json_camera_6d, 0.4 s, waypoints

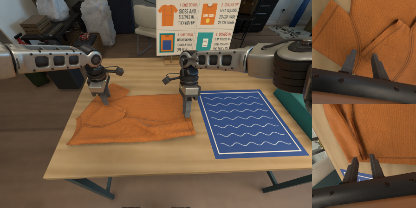R 124 36 563, 2 93 37, -2 -37 93, 27. L -221 -24 619, 0 64 76, 3 76 -64, 36. Base. Head 0 50. Camera 1296, 0 -64 -77
{"right": {"position": [0.124, 0.036, 0.563], "rotation": [-1.000, 0.021, -0.010, -0.017, -0.365, 0.931], "gripper": 0.027}, "left": {"position": [-0.221, -0.024, 0.619], "rotation": [1.000, -0.024, 0.019, 0.031, 0.764, -0.644], "gripper": 0.036}, "base": [0.000, 0.000, 0.000], "head": [0.001, 0.873]}

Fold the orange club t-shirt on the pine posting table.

{"right": {"position": [0.123, 0.050, 0.573], "rotation": [-1.000, 0.017, -0.013, -0.019, -0.423, 0.906], "gripper": 0.027}, "left": {"position": [-0.221, -0.012, 0.632], "rotation": [1.000, -0.024, 0.019, 0.031, 0.764, -0.645], "gripper": 0.036}, "base": [0.000, 0.000, 0.000], "head": [0.001, 0.876]}
